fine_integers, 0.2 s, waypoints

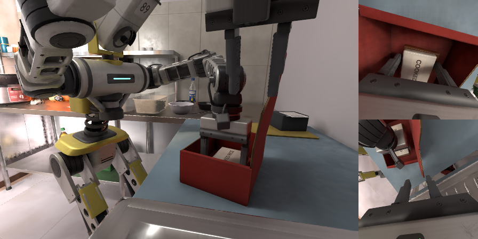R 586 -164 239, -1 26 -97, 100 3 0, 39. L 508 -26 34, 0 0 -100, -100 -3 0, 85. Base. Camera 637 -424 249, -53 81 -24, 83 55 1
58613,-16382,23851,-20455,-21099,-2703,3901,50775,-2648,3446,-22540,21804,-9,8452,0,0,0

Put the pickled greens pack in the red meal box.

58615,-16386,23853,-20456,-21098,-2703,3901,50787,-2332,8246,-22541,21801,-5,8452,-7,1,0
